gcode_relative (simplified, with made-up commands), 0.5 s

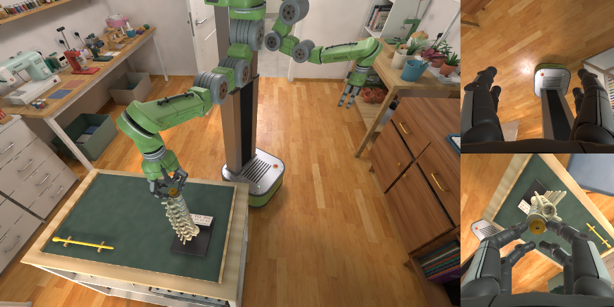R 216 -791 352, 0 0 -100, -32 -95 0, 28, tips 18 -22 147, 18 22 147, -18 10 143, -18 -11 143. L 468 195 239, 0 0 -100, 0 -100 0, 126, tips 18 74 147, 18 -74 147, -18 -74 147, -18 74 147. Base. Camera 612 -943 877, -46 51 -72, 78 63 -6

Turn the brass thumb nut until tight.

T1 G91 G1 X3.9 Y-17.2 Z-0.2 A-0.2 B-0.3 C60.3 S28.1
T1 M100 (index) 0.0 -1.3 0.8
T1 M100 (middle) 0.0 7.8 3.1
T1 M100 (ring) 0.0 -7.7 3.4
